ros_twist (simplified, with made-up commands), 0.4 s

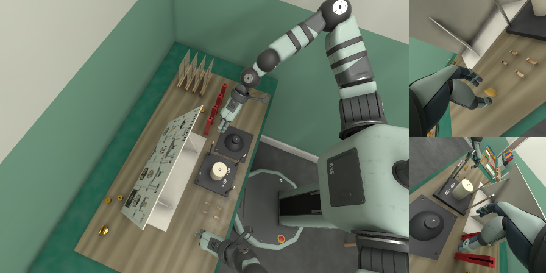R 440 -210 160, 0 -1 -100, 48 88 0, 77, tips 13 -5 104, 20 84 105, 6 85 105, -8 34 55. L 451 210 66, 1 0 -100, -97 24 -1, 38, tips 12 -14 105, 20 -65 106, 5 -65 106, -8 -34 55. Base. Camera 540 168 880, -2 -39 -92, -99 -14 8

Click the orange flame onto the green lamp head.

right_twist: {linear: {x: -0.001, y: 0.003, z: 0.001}, angular: {x: 0.00, y: 0.00, z: 0.00}}
right_gripper: {position: 0.078}
right_thumb: {thumb_x: 0.000, thumb_y: 0.000, thumb_z: 0.000}
right_index: {index_x: 0.000, index_y: 0.000, index_z: 0.000}
right_middle: {middle_x: 0.000, middle_y: 0.000, middle_z: 0.000}
right_ring: {ring_x: 0.000, ring_y: 0.000, ring_z: 0.000}
left_twist: {linear: {x: 0.001, y: 0.004, z: -0.001}, angular: {x: 0.00, y: 0.00, z: 0.00}}
left_gripper: {position: 0.038}
left_thumb: {thumb_x: 0.000, thumb_y: 0.000, thumb_z: 0.000}
left_index: {index_x: 0.000, index_y: 0.000, index_z: 0.000}
left_middle: {middle_x: 0.000, middle_y: 0.000, middle_z: 0.000}
left_ring: {ring_x: 0.000, ring_y: 0.000, ring_z: 0.000}
cmd_vel: {linear: {x: 0.000, y: 0.000}, angular: {z: 0.000}}
